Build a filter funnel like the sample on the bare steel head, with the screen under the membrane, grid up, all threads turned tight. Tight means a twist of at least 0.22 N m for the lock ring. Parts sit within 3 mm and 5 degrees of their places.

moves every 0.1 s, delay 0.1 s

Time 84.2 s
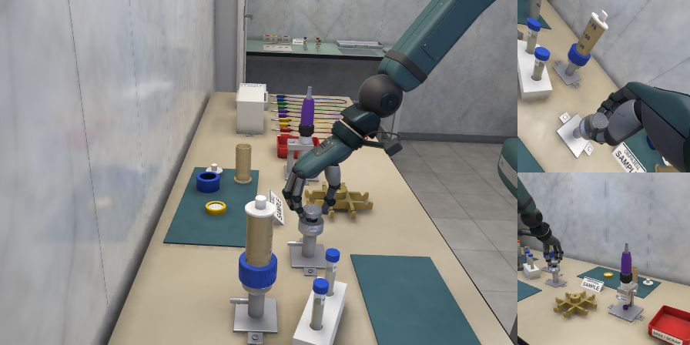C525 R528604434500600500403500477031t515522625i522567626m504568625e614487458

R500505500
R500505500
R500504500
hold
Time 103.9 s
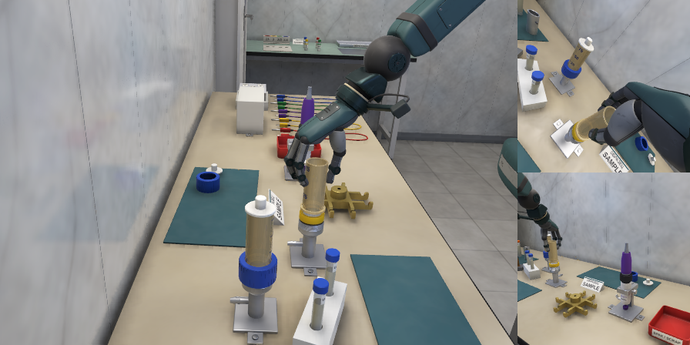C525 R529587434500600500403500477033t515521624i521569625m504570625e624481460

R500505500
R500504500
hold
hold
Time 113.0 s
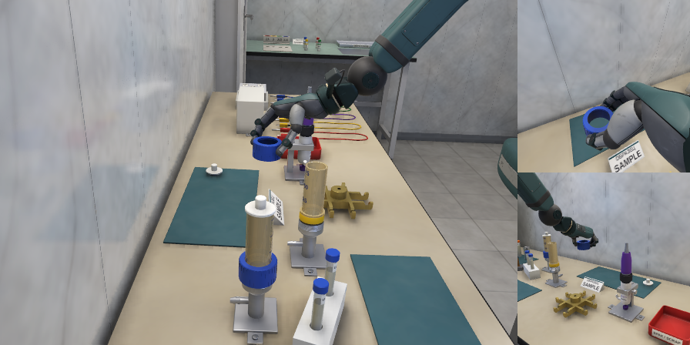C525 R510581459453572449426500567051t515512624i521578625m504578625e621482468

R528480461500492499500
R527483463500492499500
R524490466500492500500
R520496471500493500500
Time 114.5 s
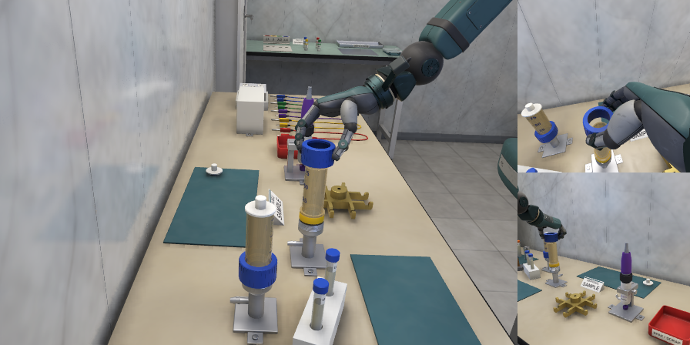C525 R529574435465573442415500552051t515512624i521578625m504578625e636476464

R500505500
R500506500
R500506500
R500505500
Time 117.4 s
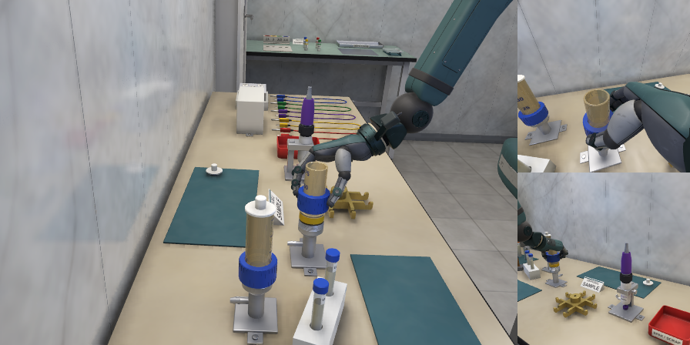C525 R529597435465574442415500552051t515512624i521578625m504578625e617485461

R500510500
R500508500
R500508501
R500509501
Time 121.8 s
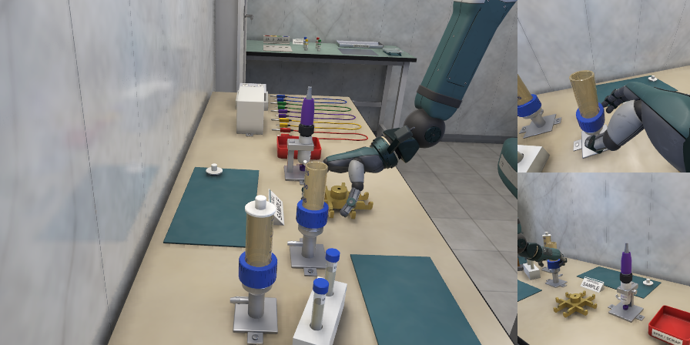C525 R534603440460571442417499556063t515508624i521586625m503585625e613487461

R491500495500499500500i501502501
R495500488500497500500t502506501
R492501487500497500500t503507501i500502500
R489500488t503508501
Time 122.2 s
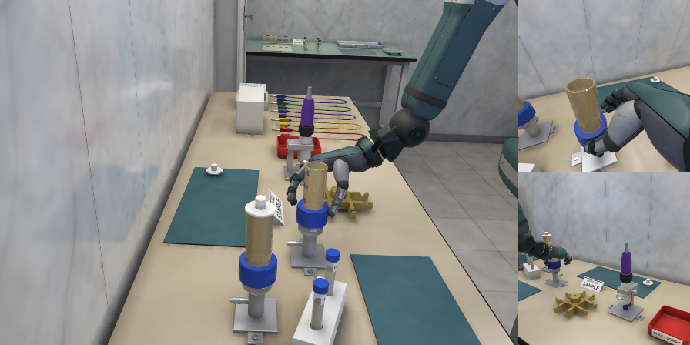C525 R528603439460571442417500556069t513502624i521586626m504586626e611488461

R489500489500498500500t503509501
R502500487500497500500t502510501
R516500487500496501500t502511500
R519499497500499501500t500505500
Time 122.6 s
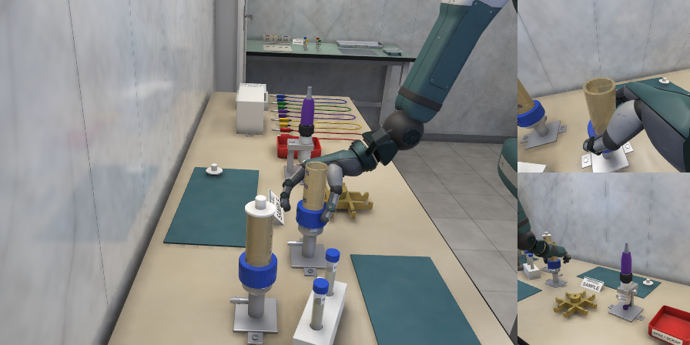C525 R526603433463571440415500553064t516507625i521586625m504586626e610489459

R514500508500501500500t499498499
R513500514500502499500t499496500m500496499
R515500514500503499500t499496500m500495499
R516500510i500494501
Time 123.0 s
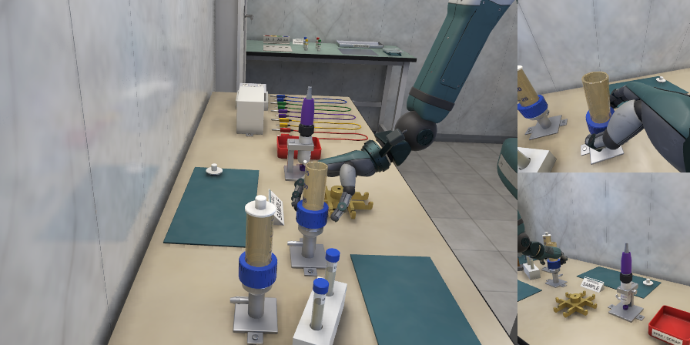C525 R532603435462571440415500553065t516510624i521591625m504589626e612487460

R511500507500501500500i500493501m500497499
R490501512500503500500i500491501m501500500
R471501517500505500500i500491500m500501500
R475501509500502500500i500498500
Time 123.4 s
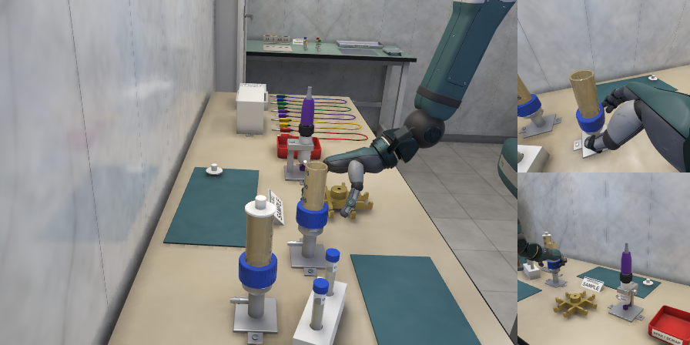C525 R532603441460571442418500557062t515508624i521585626m504585625e611488462

R491500495500499500500i500502500
R496500488500497500500t501507501
R493501487500497500500t502508501i500502500
R489500488t502508500
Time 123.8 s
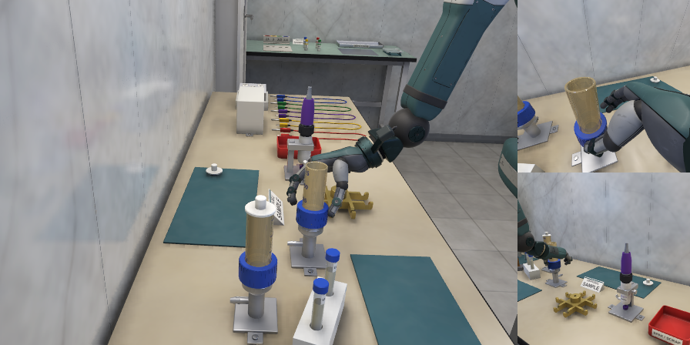C525 R528603439460571442417500556068t514502624i521585626m504586625e610489461

R489500488500498501500t502510500
R501500487500497501500t502511500
R516500488500496500500t502511500
R519499497500499500500t501506500
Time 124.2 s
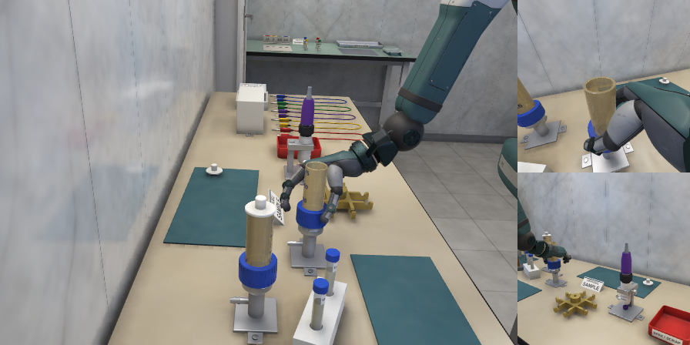C525 R526604433462571440415500553064t515507624i521586626m504586625e609490459

R514500508500501500500t500498500
R513500513500502500500t499495501
R515500514500502500500m500496500
R516500510500502500500t499497500i500495500m500496500
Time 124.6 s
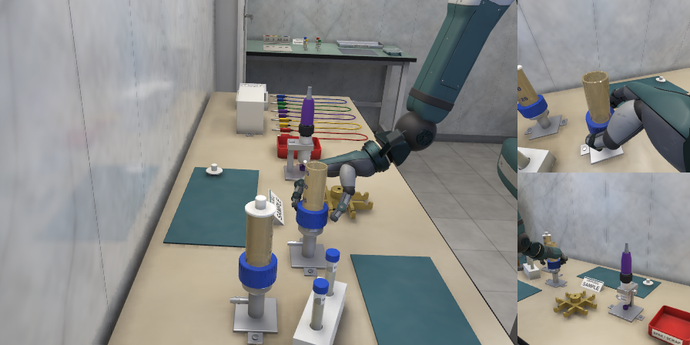C525 R533603436462571440416500554066t516509625i521591625m504589625e612487460

R512500508i500493500
R491500512500503500500i500492500
R470500517500505500500i500492500m500501500
R475501508500503499500i500498500m500501500
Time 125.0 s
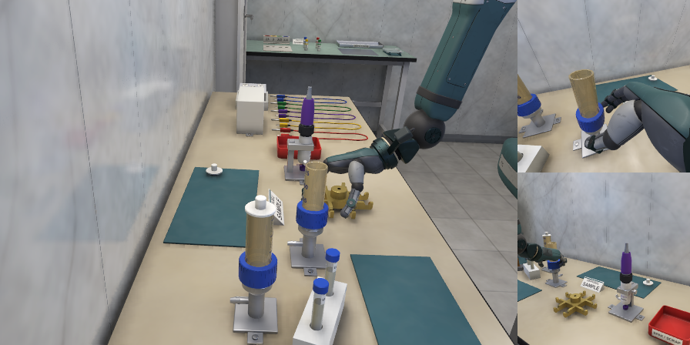C525 R534603440460571442417500556064t515507624i521586625m504585625e613487461

R491500495500499500500i500502500
R495500488500497501500t502507501
R493501487500497500500t503508501
R489500488500498500500t503509501
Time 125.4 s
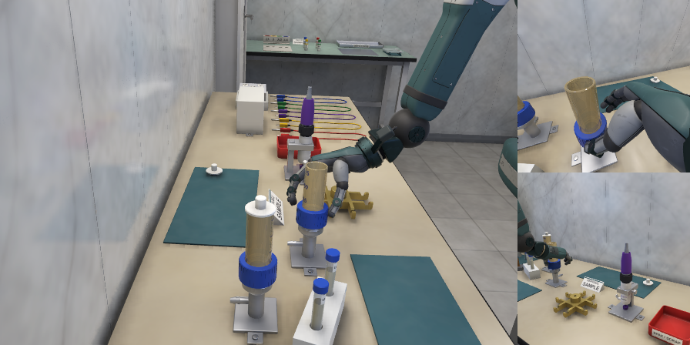C525 R528604439460571442417500556069t513502624i521585625m504586625e610489461

R489500488500498500500t502510501
R502500487500497501500t502511500
R516500488500497501500t502511500
R519500497t501506500
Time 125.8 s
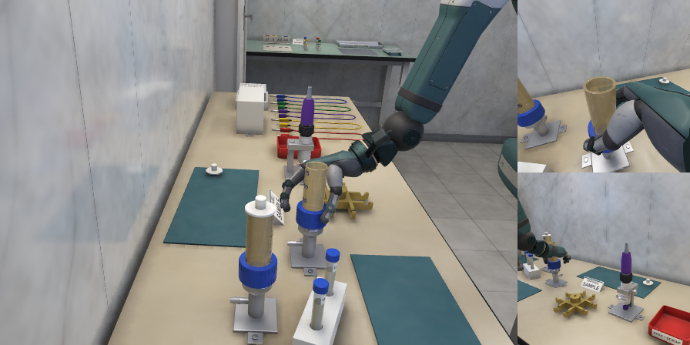C525 R526604433463571440415500553064t516507625i521586625m504586625e609490459

R514500508500501500500t499498500
R513500513500502499500t499495500
R515500514500502499500m500495499
R516500510500502500500i500495500
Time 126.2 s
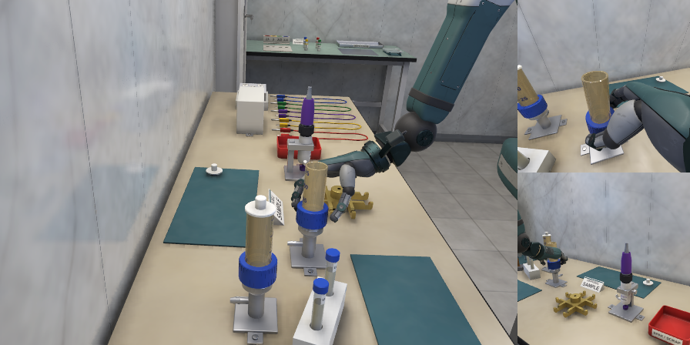C525 R533604436462571441416500554066t516509624i521591625m504589626e612487460

R512500507i500493501
R491501512500503500500i500492500m500500501
R470501517500505500500i500491501
R475500508i500498500m500501500
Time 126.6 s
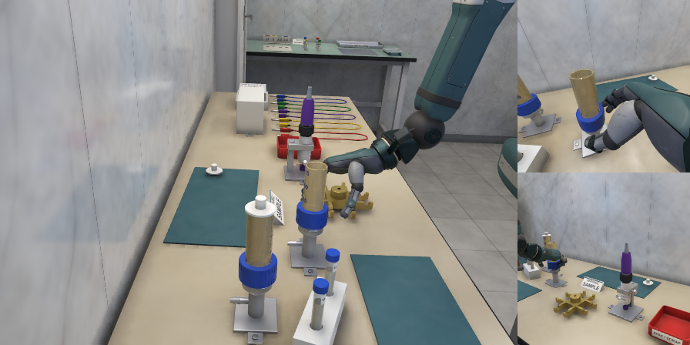C525 R534604440460571442417500556063t515508624i521586625m504585625e612487461

R491500495500499500500i500502500
R495500488500497500500t502507501
R493501487500497500500t503507501
R490500488t502509501
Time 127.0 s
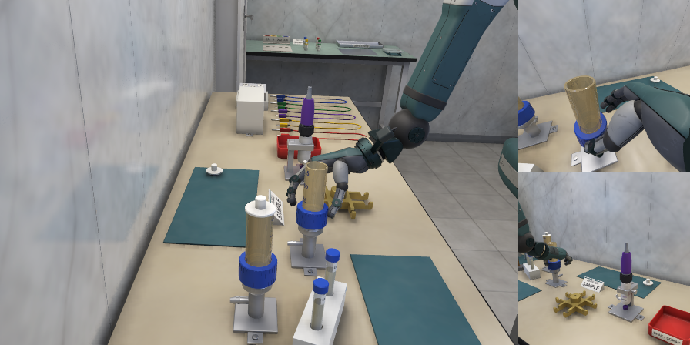C525 R528604438461571441417500556069t514502624i521586625m504586625e610489460

R490500489500498500500t502510500
R501500487500497500500t502511500
R515499486500496501500t502511500
R515499491
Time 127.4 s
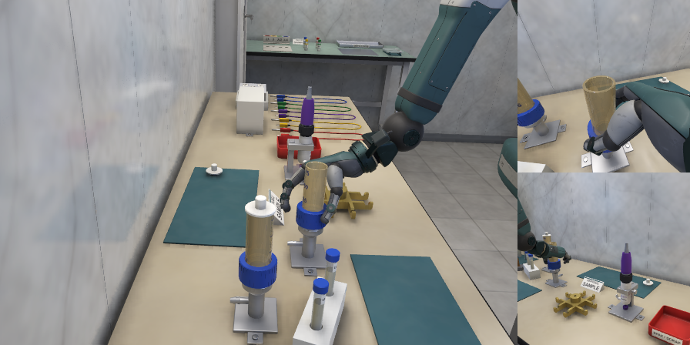C525 R526604433463571440415501553064t515507624i521586625m504586625e609490459

R507500496500499500500t499498500
Rt499495500
Rm500496500
R501500500m500495500
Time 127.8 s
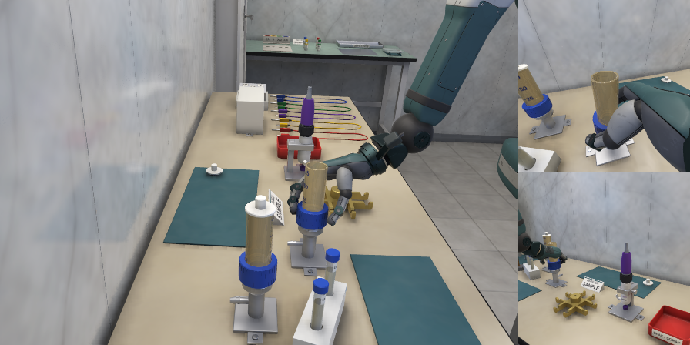C525 R530604431464571439414500551063t516510624i521586625m504590625e610489458

R505500506500501500500
R509500512500502500500m500494500
R513500515500503499500m500493500
R515500514500503499500
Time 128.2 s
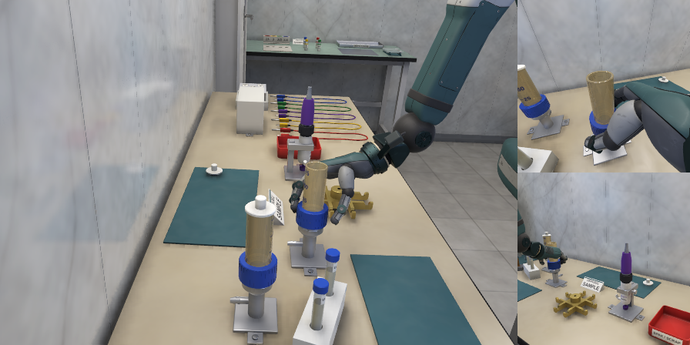C525 R531604434462571440415500553067t515508624i521590625m504590625e612488460

R516501510i499495500m499492499
R512501507500501500500i500493500
R491500512500503500500i500492501
R470500517500505500500i500491500m500502500
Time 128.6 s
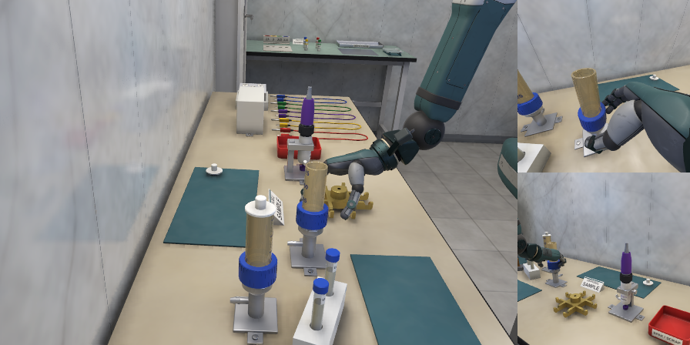C525 R536604439461571441417500556063t515508624i521589625m504582625e612487461

R475501508500502500500i500498500m501504500
R491500495500499500500i500502500m501505501
R495500488500498500500t501507501
R492501487500497500500t502507501
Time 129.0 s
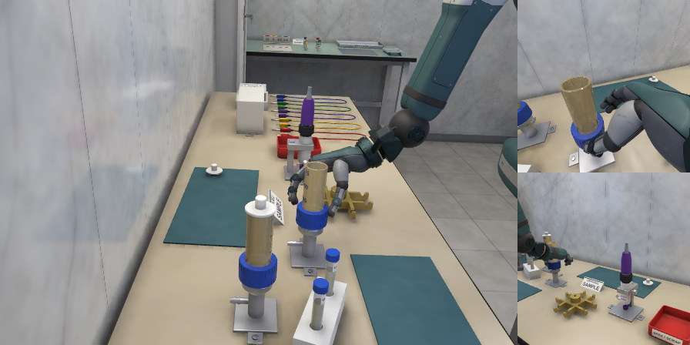C525 R528604440460571442418500557068t514502624i521585625m504586625e610489461

R489500488t502508501
R490500489500498501500t502510501
R502500487500497501500t501511501
R516500488500497500500t501511500
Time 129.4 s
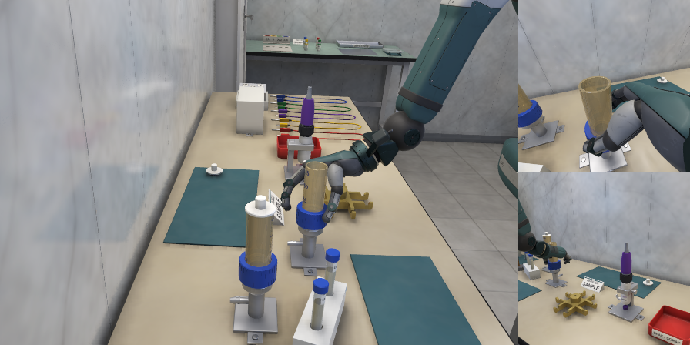C525 R525604434462571441416500554069t515503624i521586625m504586626e609490459

R519500498t500505500
R515500508500501500500t499498500
R513501513500502500500t499495500m499497499
R515500513500502500500m499495499
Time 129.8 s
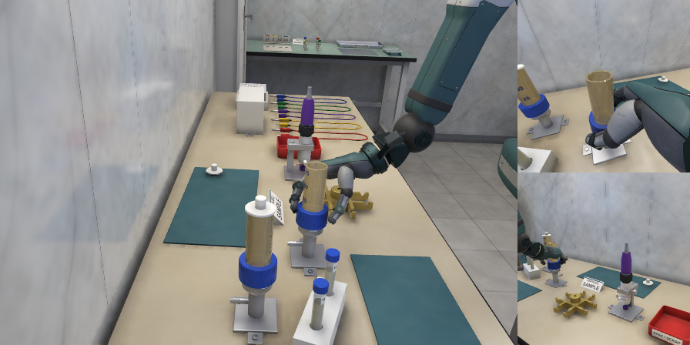C525 R531604434463571440415500553063t516512625i521589625m505590626e611488459

R516500510500502500500i500495500
R511500508i500493501m500497500
R490500513500503500500i500491500m501500500
R471500517500505500500i500492500m500501500
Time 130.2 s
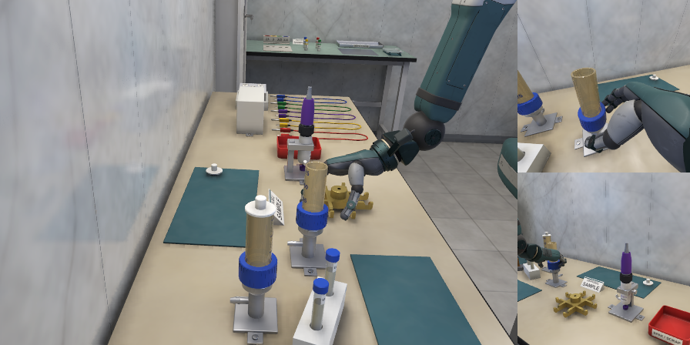C525 R536604438461571441417500555065t515508625i521590625m504585625e613487461

R475501508500502499500i500498500
R491500495500499500500i500502500
R495500488500497501500t502507500i500503500
R493501486500497500500t503508500
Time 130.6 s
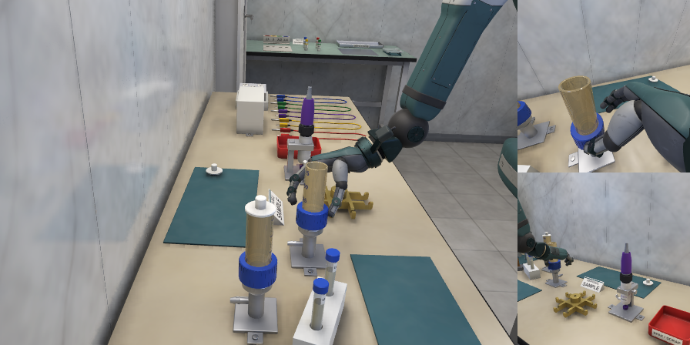C525 R528604440460571442418500557068t513502624i521585625m504586625e610489461

R489500488500498500500t503509500
R489500489500498500500t502510500
R501500487500497501500
R516500487500497501500t501511500
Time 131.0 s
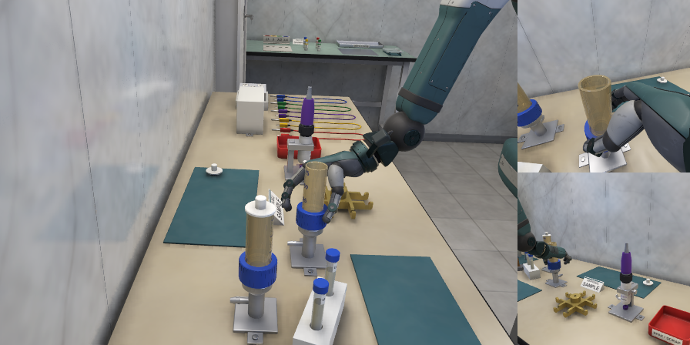C525 R525604435462571441416500554068t515503624i521586625m504586625e608490459

R519499497t501506501
R515499508500501500500t499498500
R513500514500503499500t499495500
R515500514m500495500
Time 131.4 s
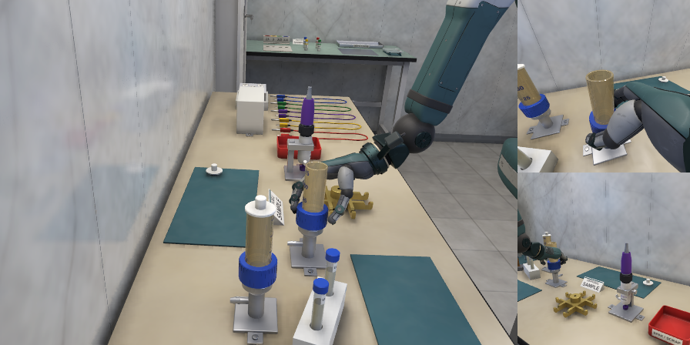C525 R531604434463571440415500553062t516512624i521589625m504590625e611489459

R516500510500502500500i499495500
R512501507i499493500
R490501512500503500500i500492501m501500500
R470500517500505500500i500492501m500501500
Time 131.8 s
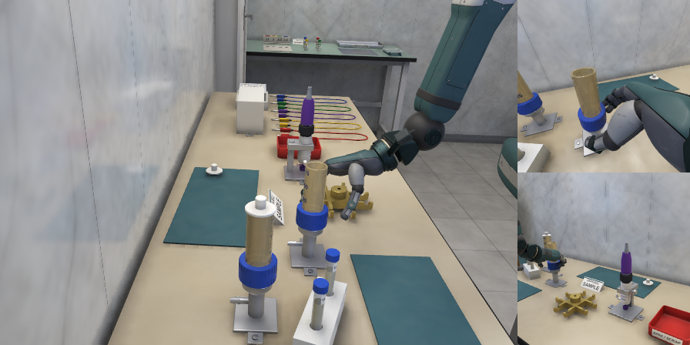C525 R536604438461571441417500555065t515508624i521591625m504585625e613487461

R475500508500502500500i500498500
R492500495500499500500i500501500
R495500488500498500500t502506501i500502500
R492501487500497500500t503507501i500502500
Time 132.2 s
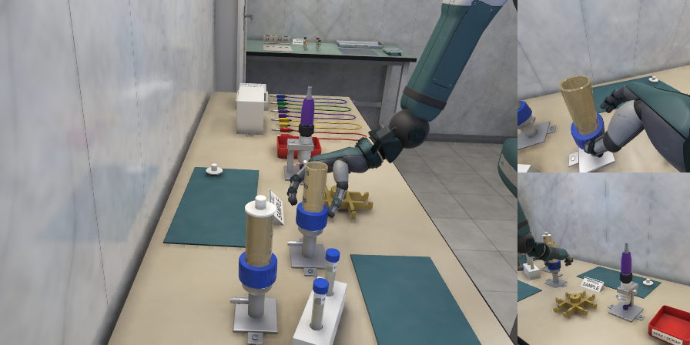C525 R529604440460571442418500557068t513503624i521584625m504586625e610489461

R489500488
R490500489500498501500t502509501
R502500487500497501500t502510501
R516500487500496500500t502511501
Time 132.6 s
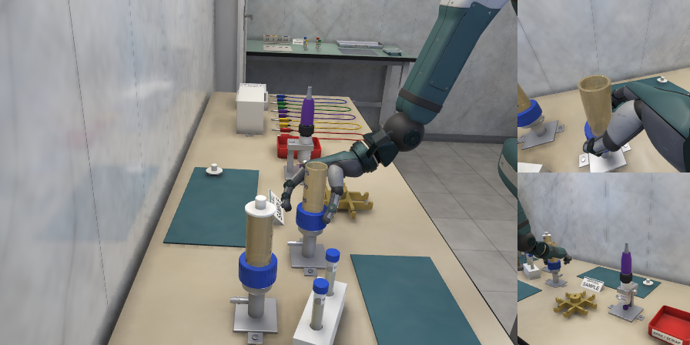C525 R525604435462571441416500554069t515502624i521586625m504586625e608490459

R519500497500499500500t501506500
R514500508500501500500t499498500
R513501514500502499500t499496499
R515500514500503500500m500495499
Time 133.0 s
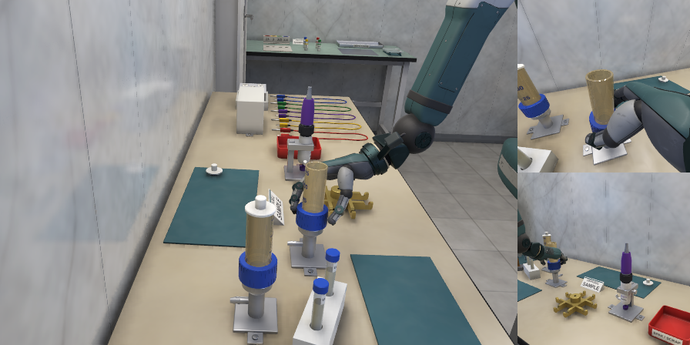C525 R531604433463571440415500553063t516512625i521589625m504590626e610489459

R516500511500502500500i499495500
R512501508t499499500i499493500m500496500
R491501513500503499500i500491500m500499500
R469500519500505500500i500491500m500501500
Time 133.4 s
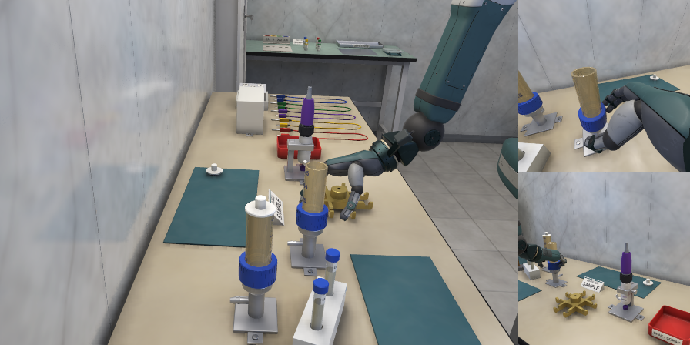C525 R536605438461571441416500555065t516508624i521591625m504585625e612487461

R471500515500504500500i500498500
R485500506i500502500
R492500501
R495501500500500501500t505511501
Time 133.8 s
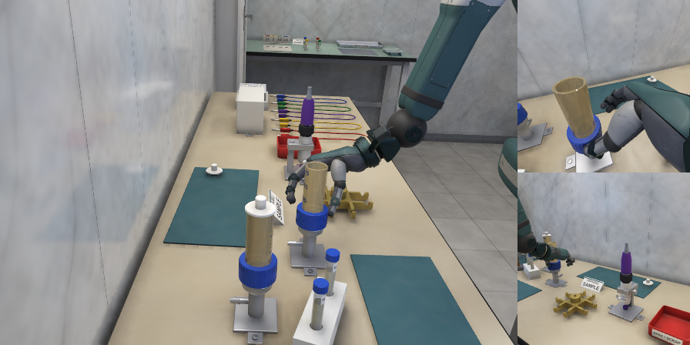C525 R528604442459571443419500559071t511499624i521584625m504586625e609489462

R496501500t507513501
R496502499500500501500t508514501
R495502499t509515501
R495502500500500501500t510515500
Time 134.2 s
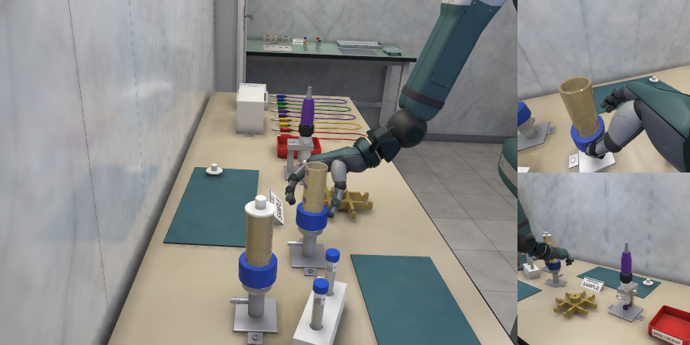C525 R528604441460571442418501558070t510501623i521586625m504586625e610489462

R494501500500500501500t511516500
R493501499500500501500t512516500
R492501499t513515500
R492501500t513516500
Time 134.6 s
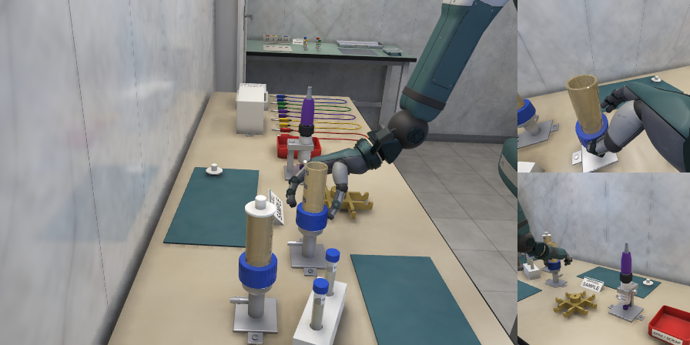C525 R528604439461571442417501556066t510505623i521586625m504586625e610489461

R492500502500501501500t514516500
Rt515516501
Rt516517501
Rt517518500
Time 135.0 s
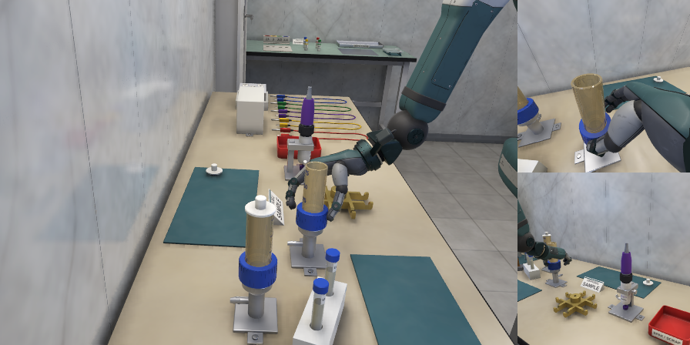C525 R528604437462571441417500555066t511505623i521586625m504586625e609489460

Rt517519500
hold
R491500504t516520500
R491499505t510522499
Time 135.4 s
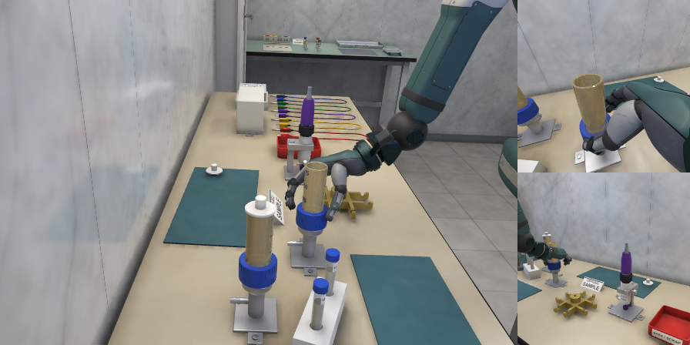C525 R528605437461571442417500555067t518503624i521586625m504586625e609490460

R490498504
R490498503t508525499
Rt507526499
Rt507527498
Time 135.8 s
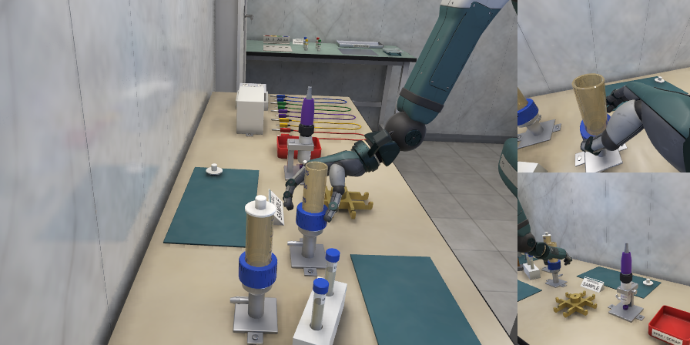C525 R527605437461571442417500555069t519501624i521586625m504586625e609490460

R491499505t507528498
Rt506529498
R493499504t506523500i500508500m500508500
R497499501499501501500t506523501
R502499499500500501500t506522501i500507500
R505499497500499500500t506520501
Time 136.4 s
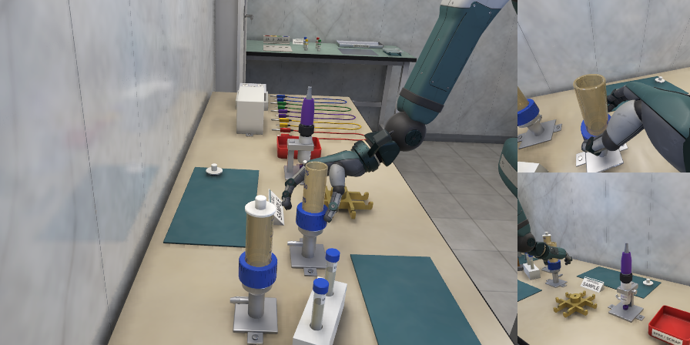C525 R527605436461571441417500555074t517503625i521592625m504592625e609490460

R506499497t505515500
R507495503t503510500
R507488510500502501500t502504500
R511481518500504501500t499500500
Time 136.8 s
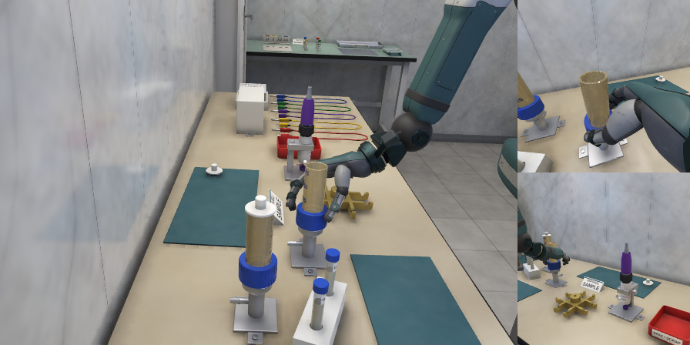C525 R530604436462571441416500554065t521514626i521594625m504594625e611488460

R514477523500505500500t496497499i500493500m500494500
R516474526500505499500t495491498i500487500m500488500
R514474527501506499500t495490498i500487500m500488500
R505480528502505498500i500487500m500488500
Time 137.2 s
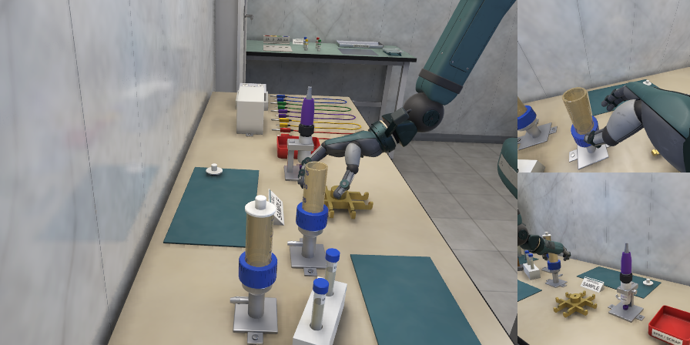C525 R536593446458571444420500560060t517510625i521585625m504586625e626480465

R494486530504504497500i500488500m500488500
R482493533506504495500t500503500i500499500m500499500
R473498536507503494500t500512500i500498500m500501500
R467503539509501492500t500507500i500496500m500496500
